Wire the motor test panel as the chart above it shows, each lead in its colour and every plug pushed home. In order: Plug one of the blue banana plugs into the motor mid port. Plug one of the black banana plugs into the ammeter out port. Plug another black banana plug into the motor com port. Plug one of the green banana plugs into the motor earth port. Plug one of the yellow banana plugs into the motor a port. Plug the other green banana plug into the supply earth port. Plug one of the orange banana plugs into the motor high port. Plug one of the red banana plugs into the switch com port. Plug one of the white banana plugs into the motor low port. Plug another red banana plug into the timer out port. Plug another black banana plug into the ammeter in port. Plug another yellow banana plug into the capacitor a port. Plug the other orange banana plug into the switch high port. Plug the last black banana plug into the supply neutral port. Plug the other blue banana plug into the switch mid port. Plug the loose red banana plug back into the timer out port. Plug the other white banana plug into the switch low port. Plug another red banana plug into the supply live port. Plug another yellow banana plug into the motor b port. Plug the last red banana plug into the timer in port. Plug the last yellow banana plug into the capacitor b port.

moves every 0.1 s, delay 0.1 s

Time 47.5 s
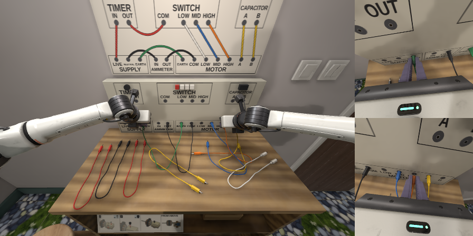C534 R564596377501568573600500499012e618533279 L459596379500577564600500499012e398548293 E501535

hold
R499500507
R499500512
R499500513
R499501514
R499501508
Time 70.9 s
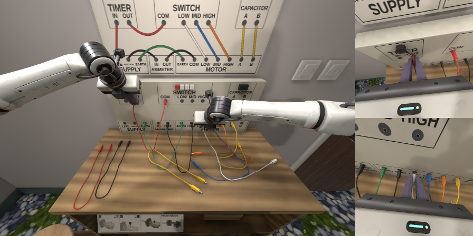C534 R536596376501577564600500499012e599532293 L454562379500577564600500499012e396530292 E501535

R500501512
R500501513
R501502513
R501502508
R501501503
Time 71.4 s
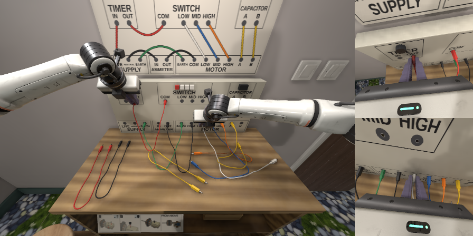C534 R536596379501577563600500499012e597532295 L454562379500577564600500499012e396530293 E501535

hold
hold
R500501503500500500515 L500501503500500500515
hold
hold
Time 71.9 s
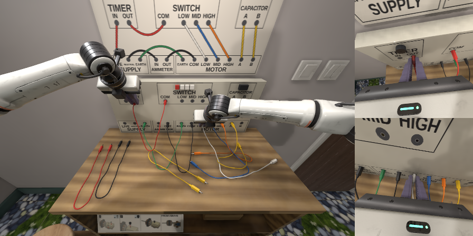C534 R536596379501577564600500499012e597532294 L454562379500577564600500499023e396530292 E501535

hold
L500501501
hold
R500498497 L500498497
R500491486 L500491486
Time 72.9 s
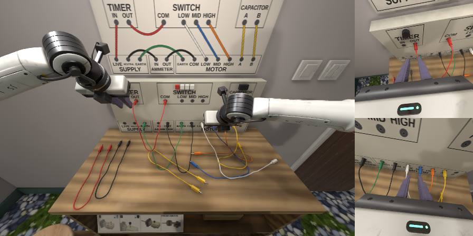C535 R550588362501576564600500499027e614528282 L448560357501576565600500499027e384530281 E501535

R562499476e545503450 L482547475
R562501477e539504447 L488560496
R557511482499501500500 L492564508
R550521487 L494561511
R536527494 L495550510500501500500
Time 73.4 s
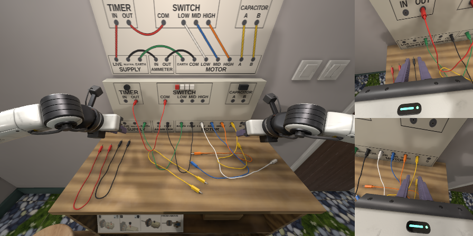C535 R581593351501576565600501498027e633533255 L442590354500577564600500499027e376542272 E501535

R521527500 L496537507
R510516501 L497520503
R503505500
L500500500
hold
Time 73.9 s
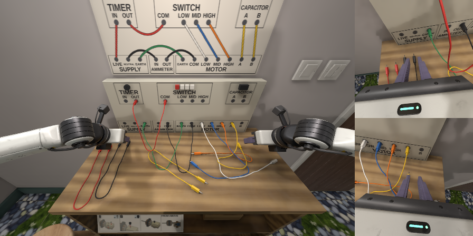C535 R587600351501577564600500498027e634536251 L440600355501576565600500498027e376545272 E501535

hold
hold
R500500500
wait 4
R499499500
hold
hold
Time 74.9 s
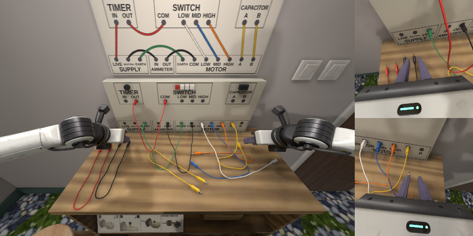C535 R586600351501577564600500498027e634536252 L441600355501576564600500498027e376545272 E501535

hold
R494509504 L500514507500499500500
R489517508 L500528514
R488523510 L500531514
R489523509 L500524508
R493519506501499500500 L500513503
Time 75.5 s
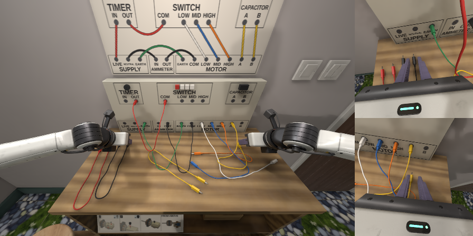C535 R583606353502577564600500497027e632537257 L441609360500577564600500499027e379549274 E501535

R498515504
R500509502
hold
hold
R500502500500500500473 L500501501500500500473
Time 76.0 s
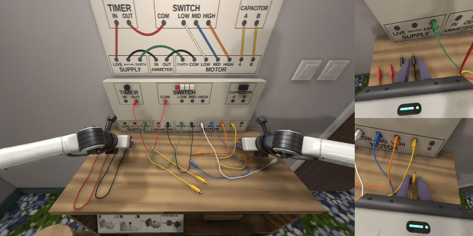C534 R581612356501576565600500498027e631539261 L441612361501576565600500499027e379550275 E501535

hold
hold
R500502501
hold
hold
R500499494 L500494496
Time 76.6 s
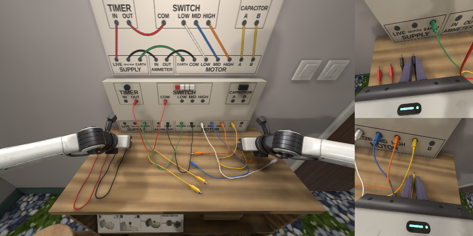C534 R581612356501576565600500498012e631539261 L441612361501576565600500499012e379550275 E501535

R500496480 L500480487
R500489468 L500464477
R499482464 L500457468
R496472478e506490484 L505456463e492480489
R491459503 L514458459
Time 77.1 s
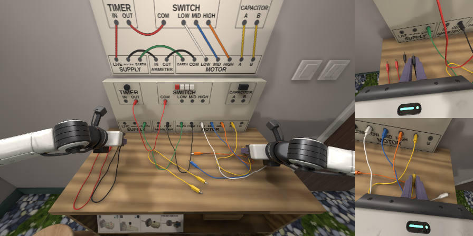C534 R580607342501576565600500498012e635539251 L441596349501576565600500499012e375546270 E501535

R488450521 L530468465
R487448528499500500500 L550485478
R487448530 L559497497
R487448530 L556504518
R488451530e481475524 L541508538
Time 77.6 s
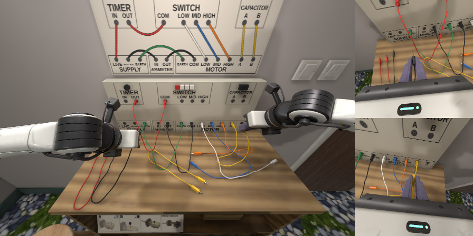C535 R574579354501577564600500498012e630530260 L463586338500576565600501499012e385540283 E501535

R489456532e480477523 L522510554
R492468532 L511512559
R496486530501500500500 L510515555
R500497522 L511515545
R501499510 L512514534
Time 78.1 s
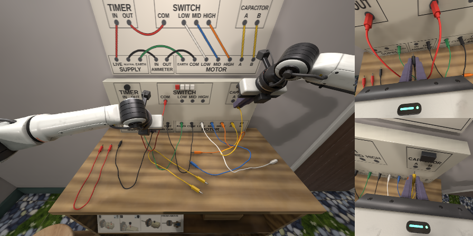C535 R570563371501577564600500498012e621520272 L475593366500577564600500500012e403543297 E501535

R500499502 L509511521
L504505509
hold
hold
hold
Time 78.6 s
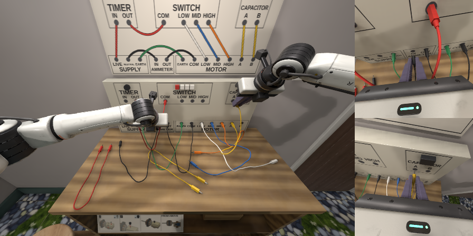C535 R570563372501576565600500498012e620520273 L478596373501576565600500499012e409546299 E501535

hold
R500500502 L500501502
R500499504 L500501505
R500500507 L500501507
R500500508 L500500508
R500500506 L500500506
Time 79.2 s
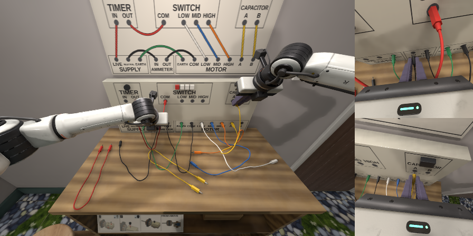C535 R570563375501576565600500498012e618520275 L478596375501577564600500499012e410546300 E501535

hold
hold
hold
hold
R500500506 L500501506
R500500510 L500501511
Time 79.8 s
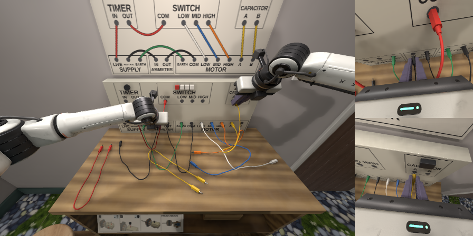C534 R570563375501576565600500498012e618520275 L478596376501576564600500499012e410546300 E501535

R500500513 L500502514
R500500512 L499502513
R500500509 L499502509
R500500504 L500501502
R500500501 L500501501
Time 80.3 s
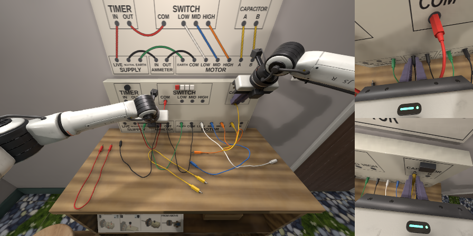C534 R570563378501577564600500498012e616520278 L478596379501577564600500499012e411545301 E501535

hold
hold
R500500501500500500515 L499501502500500500515
hold
hold
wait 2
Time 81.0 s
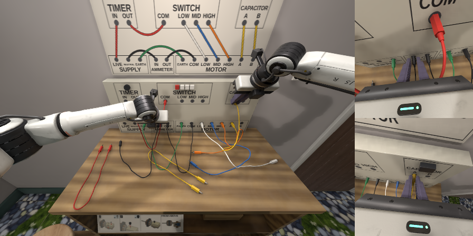C535 R570563378501577564600500498018e617520277 L478596379501577564600500499027e411545301 E501535

hold
R500496492 L501495493
R500487480 L501488482
R497484465500499500500 L494482471501499500500
R489490453 L485481462501497500500
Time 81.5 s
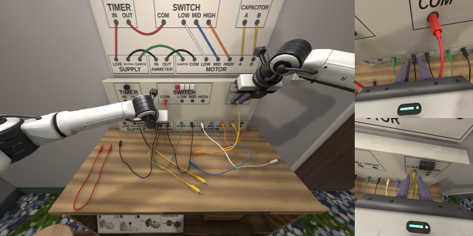C535 R570559372501576565600500499027e620519272 L478593374501576565600500499027e407544299 E501535

R481502447500497500500e515498479 L473484460501494500500
R474514446500494500500e513502482 L461488461502492500500
R470526454499487500500e512510486 L453492461502490500500
R467536466499478500500e512515487 L451493461502490500500
R467541476498472500500 L452494463502490501500
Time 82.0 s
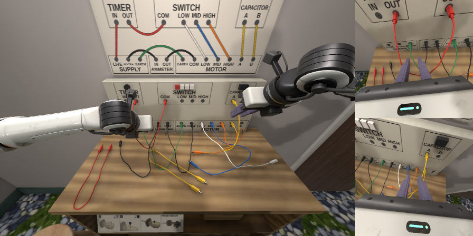C534 R557565346491576565599500514027e628522263 L459586352493573567599499512027e389541287 E501535

R468540482499470500500 L453495465502490501500
R470539485499470500500 L459502474501491501500
R471537486499471500500 L468513488501492501500
R475532488500475501500 L478518496499494501500
R481524489500481501500 L486514494
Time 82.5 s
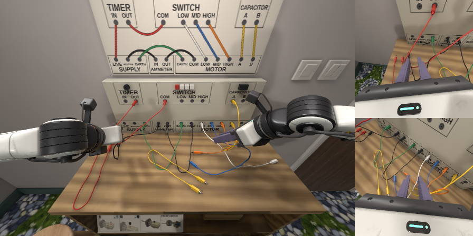C535 R540587337459577550577500563027e629532261 L439585342483569571597498525025e377542274 E501535

R487514493500488500500 L490510491
R493505496
R497500499500498500500 L491510491496495500500
hold
hold
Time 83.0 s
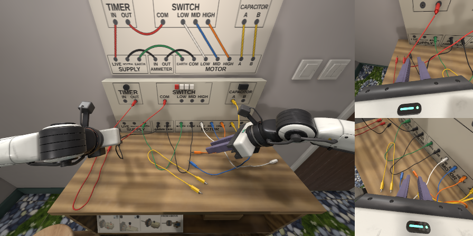C535 R536592335452576543566500575027e629533262 L438585342483568571597498525024e377542273 E501535

R500499499 L492510491
hold
L492510491
L492510491496496500500
hold
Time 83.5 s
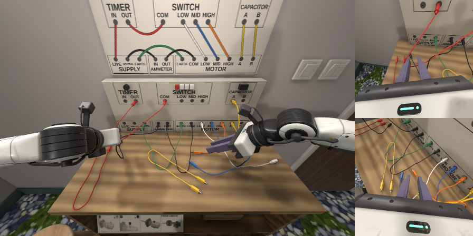C535 R536592335451576542566501575027e629533262 L438585342483568571597499525025e377542273 E501535

hold
hold
R498499499
R497498498
hold
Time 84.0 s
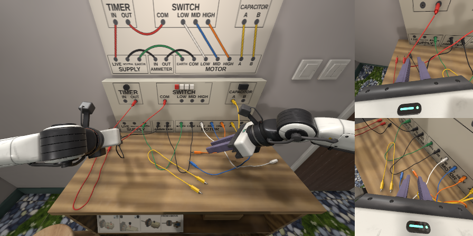C535 R536592335451576542566501575027e629533262 L438585342483568572597499525025e377542273 E501535

hold
hold
hold
hold
hold
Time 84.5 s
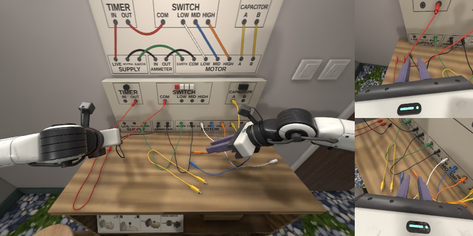C535 R536592334451576542566501575027e629533262 L438585342483568572597499525025e377542273 E501535

hold
hold
hold
hold
hold
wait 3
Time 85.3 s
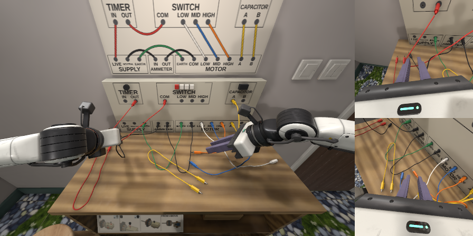C535 R536592334451576542566501575027e629533262 L438585342483568571597499525025e377542273 E501535

hold
hold
hold
hold
hold
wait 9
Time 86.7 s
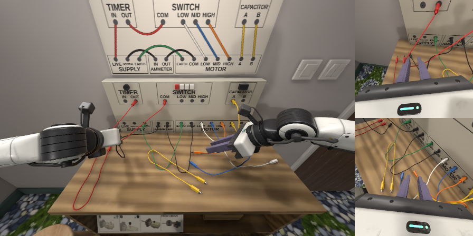C535 R536592334451576542566501575027e629533262 L438585342483568571597499525025e377542273 E501535

hold
hold
hold
hold
hold
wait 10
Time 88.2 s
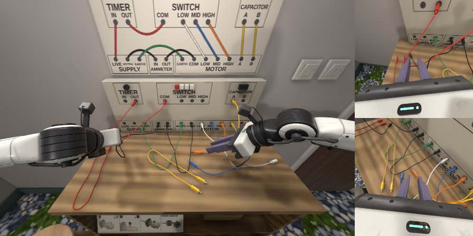C535 R536592334451576542566501575027e629533262 L438585342483568571597499525025e377542273 E501535

hold
hold
hold
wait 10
R499499499500500499480
hold
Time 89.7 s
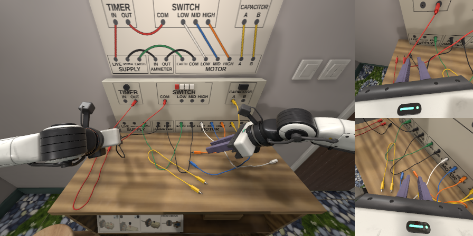C535 R536592334451576542566501575027e629533262 L438585342483568571597499525025e377542273 E501535

R498499499
hold
hold
hold
hold
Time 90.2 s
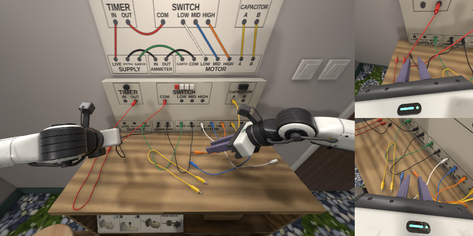C535 R536592334452577542566500575005e629533262 L438586342483568571597499525025e377542273 E501535

hold
hold
R495506503501502500500
R490516510501504500500
R486522515500505500500
R485524516500506499500e484505524
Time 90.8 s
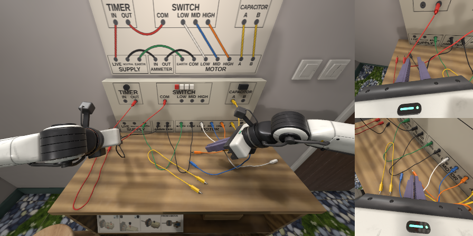C535 R533597338453576545569500572003e626535268 L438585342482568571597499525025e377542273 E501535

R486524515500506499500e483506523
R486522514501505500500e485510519
R490516510501503500500
hold
hold
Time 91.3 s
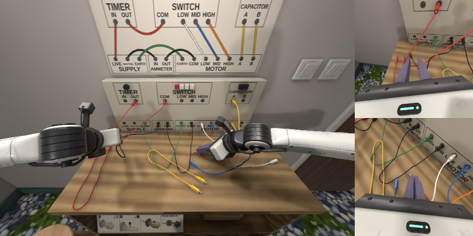C535 R527608345458577548575500566003e619538276 L438585342482568571597499525025e377542273 E501535

hold
R499499500
hold
hold
R499499499500500500540
R499499499500500500540
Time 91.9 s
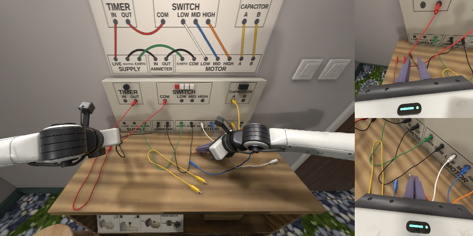C535 R527607345457577548575500566003e619538276 L438585342483568571597499525025e377542273 E501535

R499499499500501500540
R498500499500500499540
R498500499500500499540
R499499500500500500535
hold
hold
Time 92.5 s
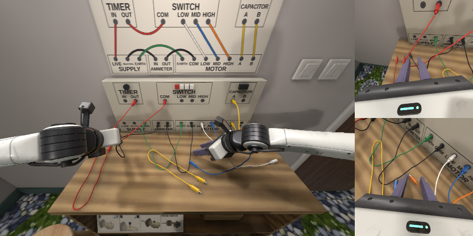C535 R527607345458577548575500566044e619538277 L438585342483568571597499525025e377542273 E501535

hold
hold
R499500499
R498508501
R496516504
R496513503
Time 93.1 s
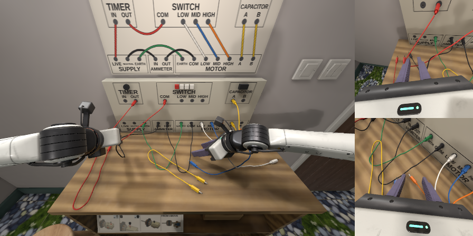C535 R527610346458577548575500566058e618540278 L438585342482568571597499525025e377542273 E501535

hold
hold
hold
hold
hold
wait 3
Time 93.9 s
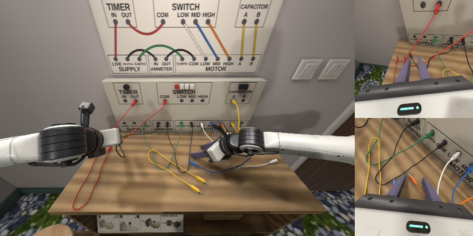C535 R526612346457577548575500566058e618541278 L438585342482568571597499525025e377542273 E501535

hold
hold
hold
hold
hold
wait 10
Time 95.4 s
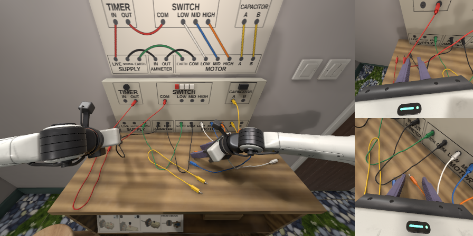C535 R526612346457577548575500566058e618541278 L438585342482568571597499525025e377542273 E501535

hold
hold
hold
hold
hold
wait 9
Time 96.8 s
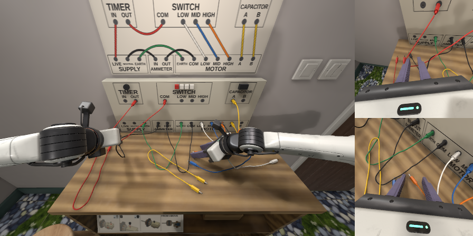C535 R526612346457577548575500566058e618541278 L438585342482568571597499525025e377542273 E501535

hold
hold
hold
hold
hold
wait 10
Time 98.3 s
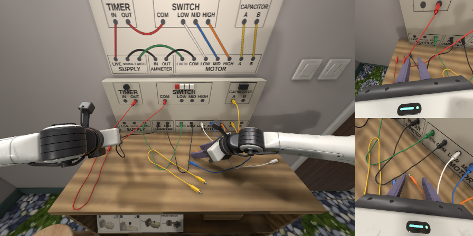C535 R526612346457577548575500566058e618541278 L438585342482568571597499525025e377542273 E501535

hold
hold
hold
hold
hold
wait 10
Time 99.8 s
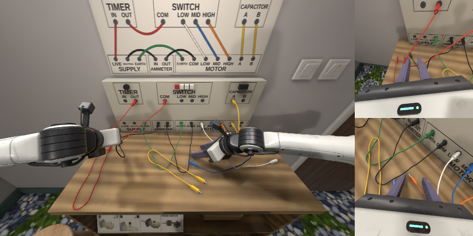C535 R526612346457577548575500566058e618541278 L438585342482568571597499525025e377542273 E501535

hold
hold
hold
hold
hold
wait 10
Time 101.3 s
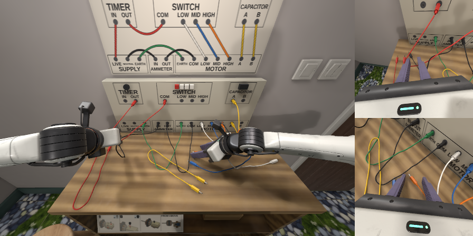C535 R526612346457577548575500566058e618541278 L438585342482568571597499525025e377542273 E501535

hold
hold
hold
hold
hold
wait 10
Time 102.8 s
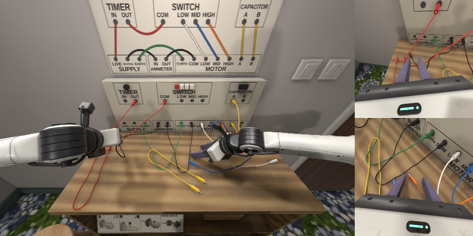C535 R526612346457577548575500566058e618541278 L438585342482568571597499525025e377542273 E501535

hold
hold
hold
hold
hold
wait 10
